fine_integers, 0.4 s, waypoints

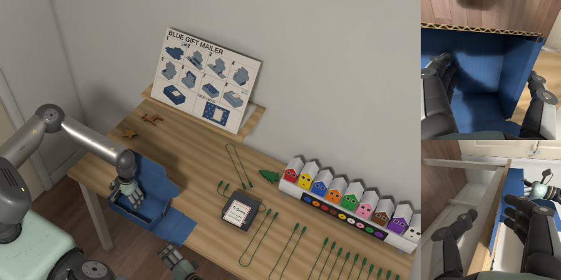R 399 -222 779, 30 92 -25, -5 27 96, 45, tips 0 -32 145, 23 30 147, 0 31 146, -23 30 146. L 508 66 812, 0 18 -98, -2 98 18, 121, tips 0 70 145, 23 -69 147, 0 -69 146, -23 -67 147. Base. Camera -123 -682 2243, 57 32 -75, 52 -85 3
39890,-22239,77914,2032,22772,17323,4497,0,-3193,14497,2303,3002,14683,0,3074,14637,-2303,3028,14649,50820,6551,81197,-340,31222,2864,12103,0,7018,14513,2303,-6855,14659,0,-6855,14647,-2303,-6687,14723,0,0,0

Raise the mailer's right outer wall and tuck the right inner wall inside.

41021,-19338,73122,4856,20555,18991,4599,0,-3261,14481,2303,3106,14603,0,3074,14664,-2303,3071,14649,50683,6764,79836,-354,31243,3870,12072,0,7018,14511,2303,-6687,14746,0,-6885,14627,-2303,-7585,14474,3,-5,-2
